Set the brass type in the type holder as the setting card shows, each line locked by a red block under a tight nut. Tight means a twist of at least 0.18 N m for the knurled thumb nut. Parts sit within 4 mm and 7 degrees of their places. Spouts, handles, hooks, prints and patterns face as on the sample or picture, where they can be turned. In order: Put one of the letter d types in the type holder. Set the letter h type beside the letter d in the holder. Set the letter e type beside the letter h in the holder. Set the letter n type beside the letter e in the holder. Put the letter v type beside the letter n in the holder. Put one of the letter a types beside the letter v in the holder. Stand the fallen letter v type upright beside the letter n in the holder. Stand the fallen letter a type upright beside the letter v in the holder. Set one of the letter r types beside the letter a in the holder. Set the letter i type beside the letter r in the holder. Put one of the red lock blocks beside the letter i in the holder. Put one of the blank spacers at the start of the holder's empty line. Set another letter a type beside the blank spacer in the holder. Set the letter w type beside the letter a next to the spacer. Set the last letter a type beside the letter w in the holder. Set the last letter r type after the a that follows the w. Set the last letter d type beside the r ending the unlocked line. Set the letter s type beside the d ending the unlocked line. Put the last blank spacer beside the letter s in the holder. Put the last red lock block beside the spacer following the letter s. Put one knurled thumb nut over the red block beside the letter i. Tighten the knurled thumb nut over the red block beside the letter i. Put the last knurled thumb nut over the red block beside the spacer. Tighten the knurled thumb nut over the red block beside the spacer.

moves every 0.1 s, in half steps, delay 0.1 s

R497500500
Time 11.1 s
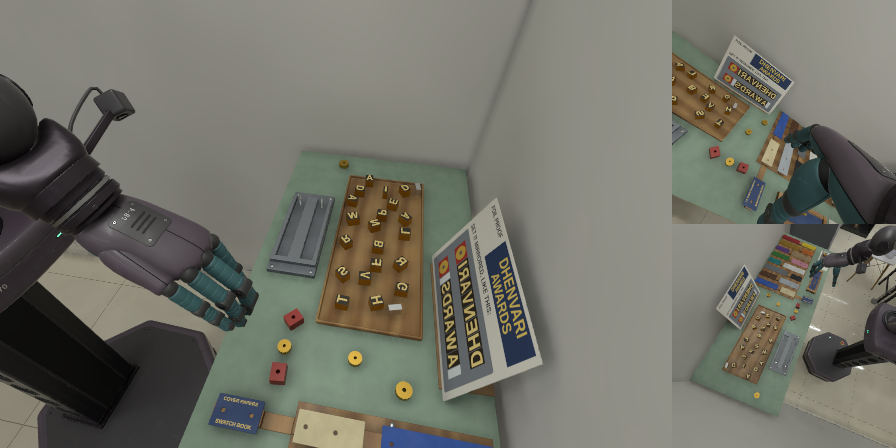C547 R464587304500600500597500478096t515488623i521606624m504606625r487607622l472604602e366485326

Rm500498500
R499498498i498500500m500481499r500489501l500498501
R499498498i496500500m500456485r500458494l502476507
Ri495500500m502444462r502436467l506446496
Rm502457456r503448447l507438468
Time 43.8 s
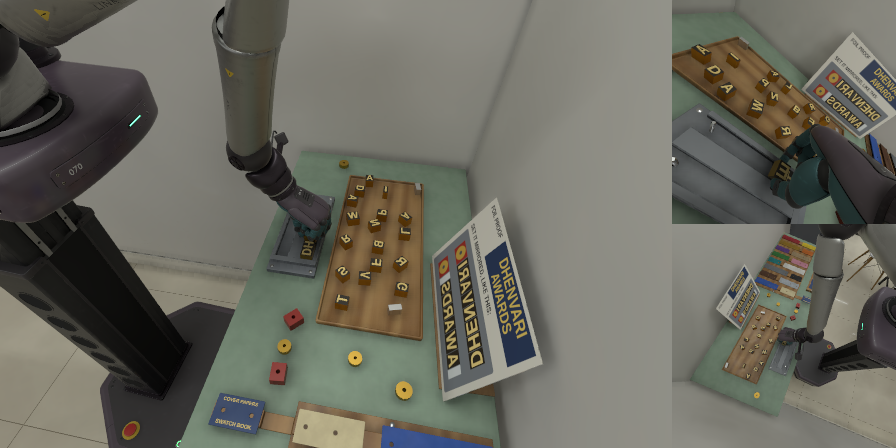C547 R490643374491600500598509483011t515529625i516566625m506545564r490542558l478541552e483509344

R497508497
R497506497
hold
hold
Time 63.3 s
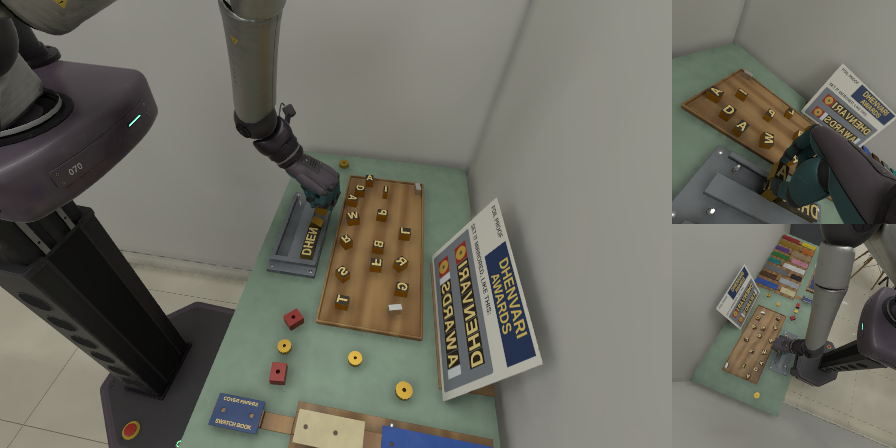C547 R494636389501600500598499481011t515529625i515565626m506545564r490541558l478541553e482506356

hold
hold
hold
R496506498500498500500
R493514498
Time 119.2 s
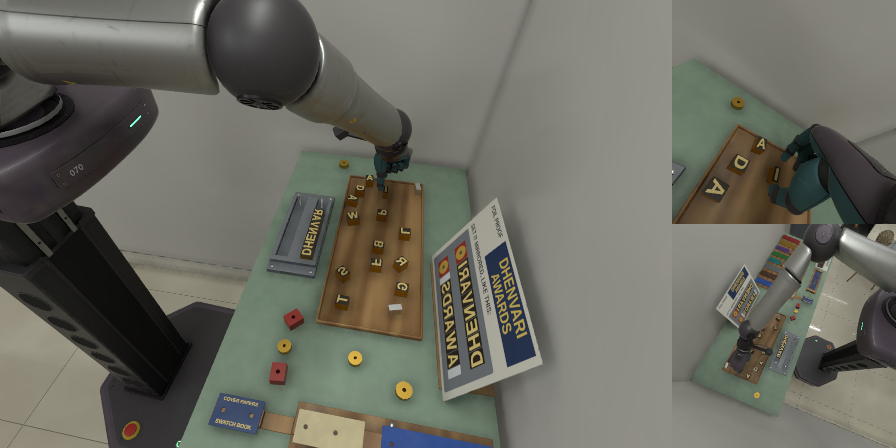C547 R535639415500600500523500597021t515522624i515572626m506543574r490540566l479539559e485537331

R508520504503486500500
hold
hold
hold
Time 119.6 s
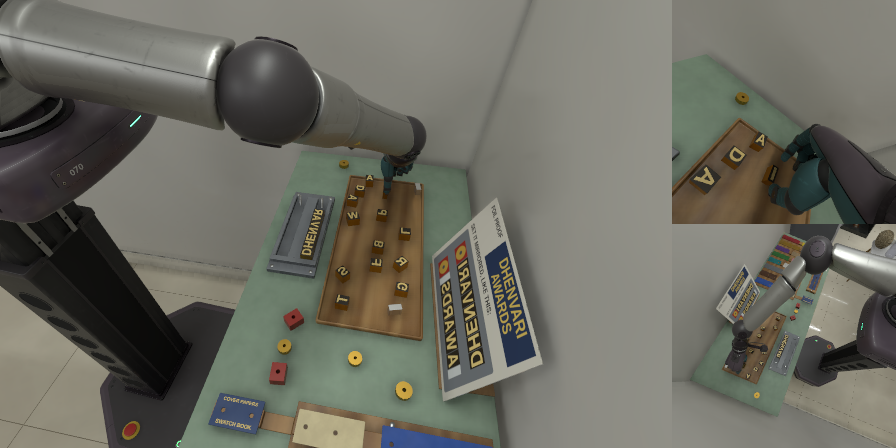C547 R536642416500600501517499599021t515522624i515572626m506543574r490540566l479539559e485543332

hold
hold
hold
R496498498
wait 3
R497506500
R497514500
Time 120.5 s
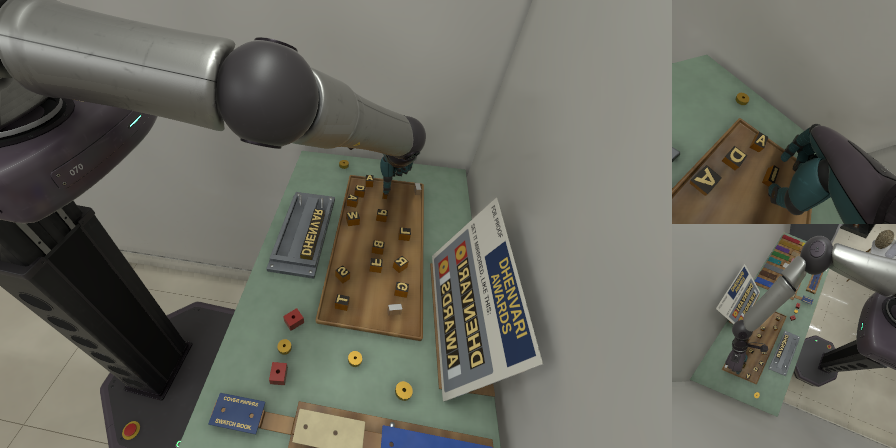C547 R536642416500600501517499598021t515522624i515572626m506543574r490540566l479539559e485543332

R497522500498500501500
R497522500t500505500i500494500
R499518498
R497512497i500494500
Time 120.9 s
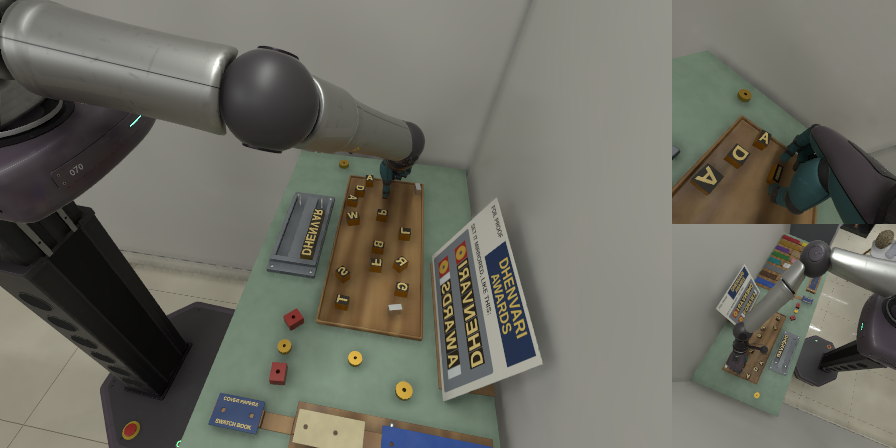C547 R536646416499600500517500598016t515525624i515568626m506543574r490540566l479539559e485546333

R497506497t500504500i501494500
Ri501494500
R499500498t500504500i501494500
Rt500502500i500496499
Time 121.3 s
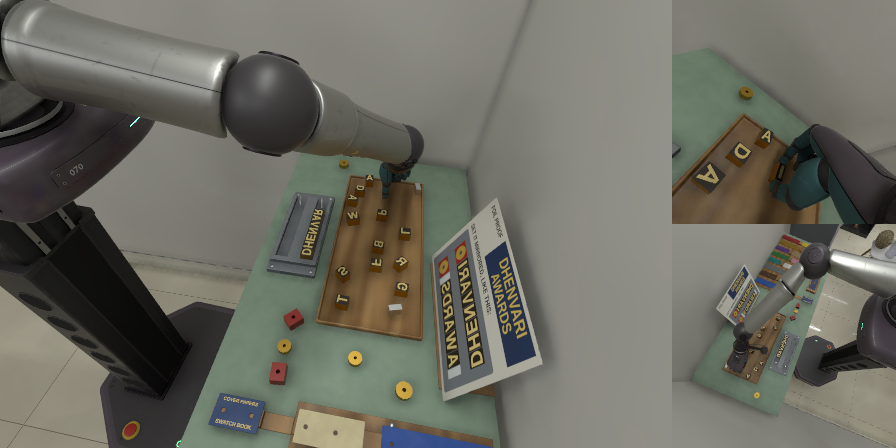C547 R536647416499600500517500598012t515527625i516564626m506543574r490540566l479539559e485547333

Rt500505499i500494498m500500497r500500497l500500498
R499498498
R499486498t500508498i501492498m500500497l501500497
R496474498m500500497r500500497
R496454498500498500500m500500497l501500498e500470487
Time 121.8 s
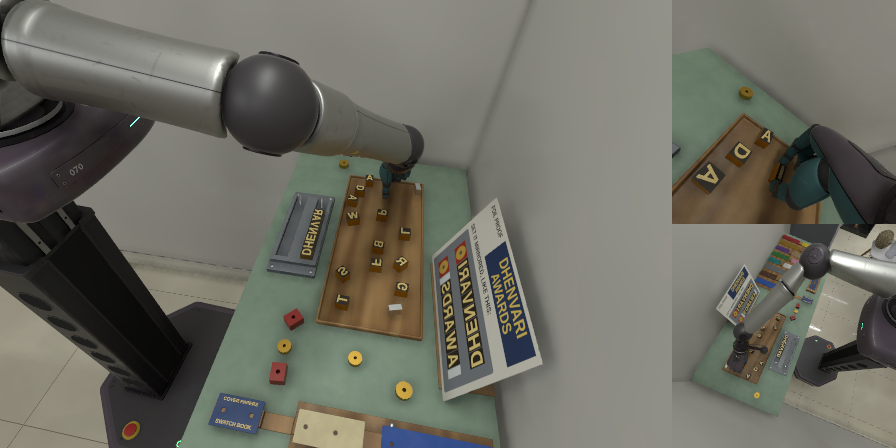C547 R536646416499600500517500598011t515527624i515563626m507543571r490540563l479539557e485545333

R492442496500494500500e499468480
R485442494502482499500t501507499m500500497r500501498l500500498e498474478
R473452489502468499500e495488475
R452464479500448500500e493504472
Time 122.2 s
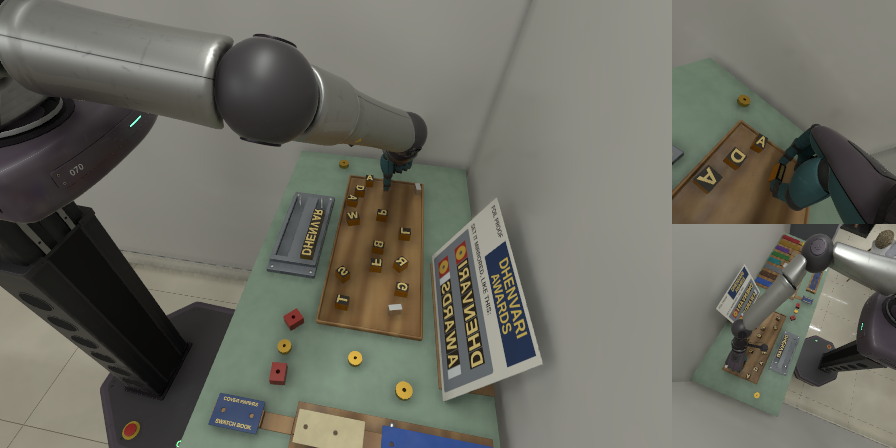C547 R535638415500600500512500599011t515527625i515563626m507544568r491540561l479540555e485541330

R436474472500432500500r499501499l500501499e494514477
R422482468500418500500
R417486464500412500500
R411490464501410502500
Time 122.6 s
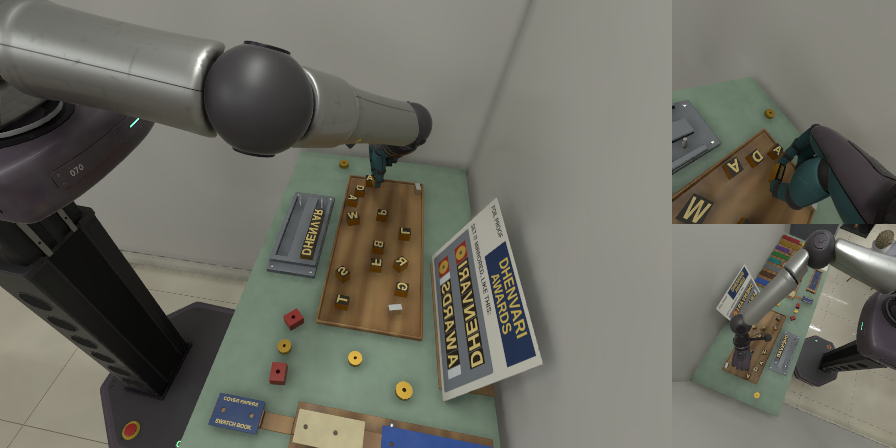C547 R525634411500600500474500597011t515527625i515563626m507544567r490541559l479540554e483542326

R410492462501408502500
R410494462501408502500
R412496461500408500500
R413498462498410501500e504500515
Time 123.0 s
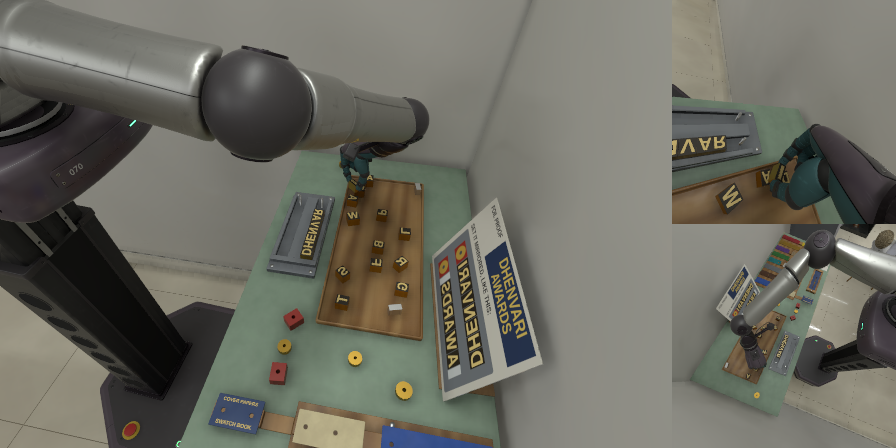C547 R511633405500600501430499572011t515527625i515563626m507544567r490541559l479541554e484542326

R418502466498414501500e504496517
R430508471498426501500
R444512476498438501500
R463520483500458500500
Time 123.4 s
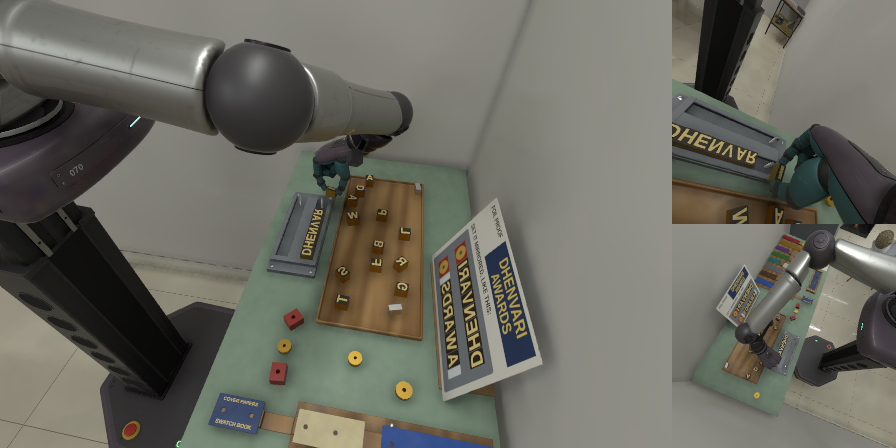C547 R498634400500600501405500533011t515527625i515563626m507544567r490541559l479541554e484541329

R477522490500476500500
R488518494500488500500
hold
hold
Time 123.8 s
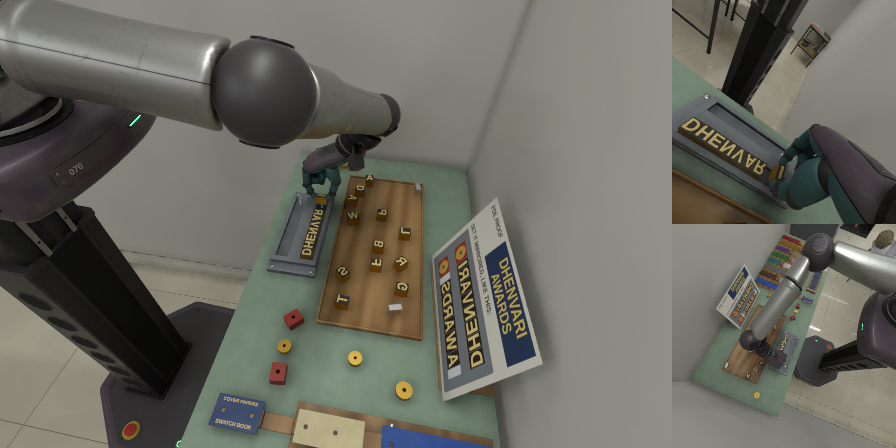C547 R495637398500600501402500518011t515527625i515563626m507544567r490541559l479541554e485542331

hold
hold
R496504498498502501500
R495512497
R493522495
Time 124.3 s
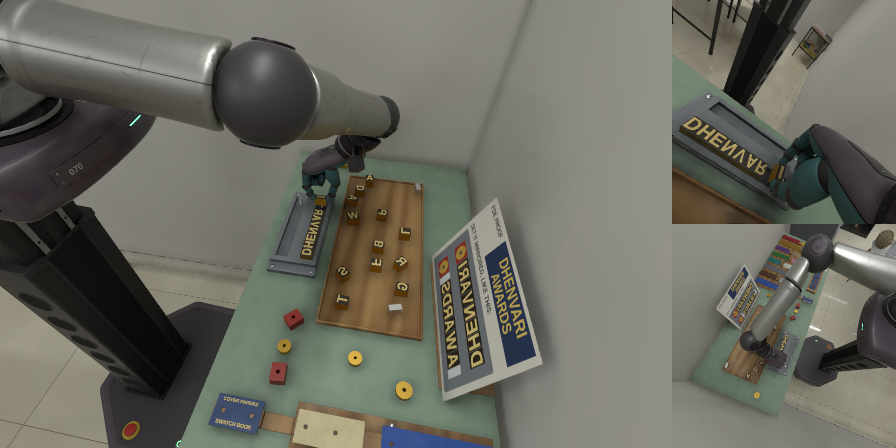C547 R494638398499600500402499518011t515527625i515563626m507544567r490541559l479541554e485543331

R495530497
R496530495
R497528497
R497520497
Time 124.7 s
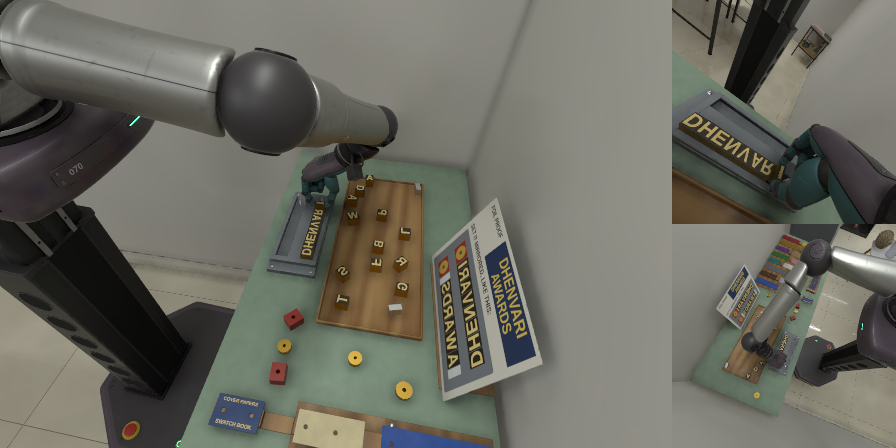C547 R494643398499600500402499518011t515527625i515563626m507544567r490541559l479541554e485546332

R497514497
R497508497
hold
hold
R497500497t501506499i501495499
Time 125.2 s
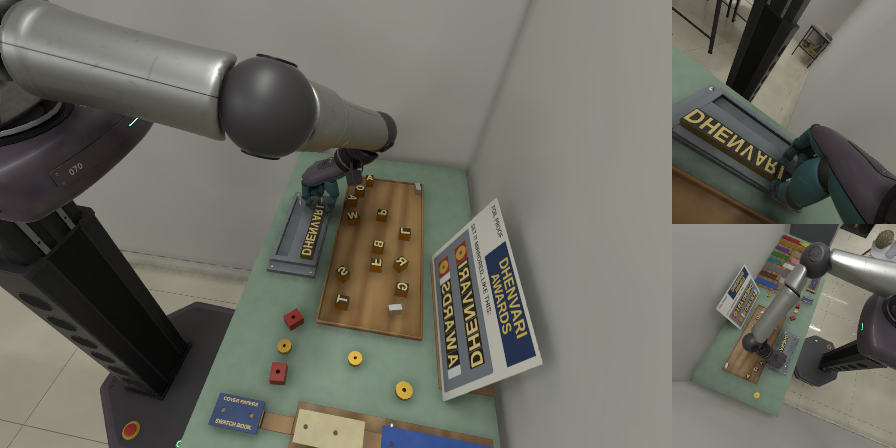C547 R494645397499600500402499518011t515527625i515563626m507544567r490541559l479541554e484547332

Rt500502500i500498500
Rt500499500i500501500
R497496497
R496486498t500498500i500503500
R497472497t500496500i500505500
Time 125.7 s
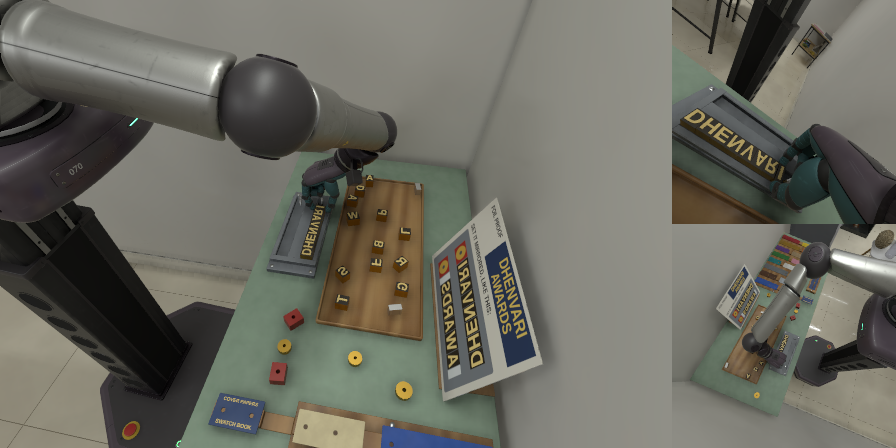C547 R494645397499600500402499518014t515525625i515564626m507544567r490541559l479541554e484546332

R496456485500504500500t500493499i500509499m500500502r500500502l500499502e498478476
R494450467500510500500t500497499i500507499m500500505r500498503l501498503e492472452
R489456432500520500500i500504500r500498504e479470414
R485468402500530500500m500500505l501499503
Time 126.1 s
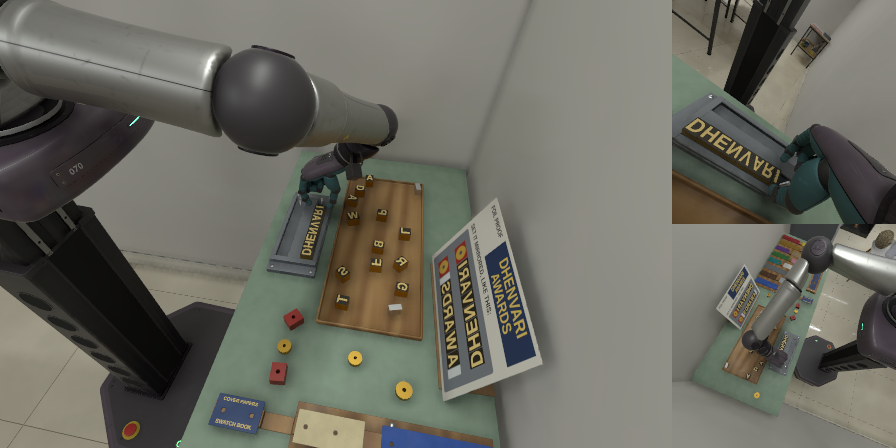C547 R493638394499600499402499521022t515520624i515572625m507543570r490540562l479539556e483542325

R479480376500538500500r500500502
R476486362500544500500i500499500r500500502
R475490358500546500500l500500501e419474362
R475496355500546500500m499500501r500501502
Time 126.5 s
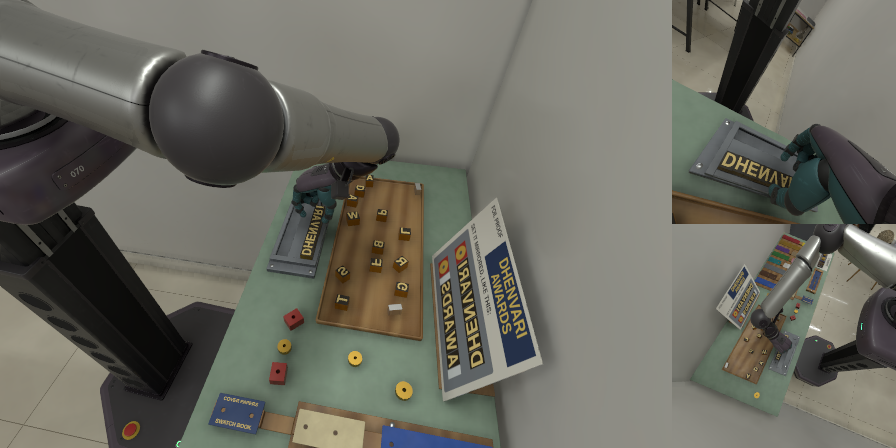C547 R491635375499600500409499541022t515521624i515572626m507543573r490539565l479538558e474536303

R475498355502546499500l500501501
R475504355502546499500
R477510357500548500500
R478520361500546500500e398498413
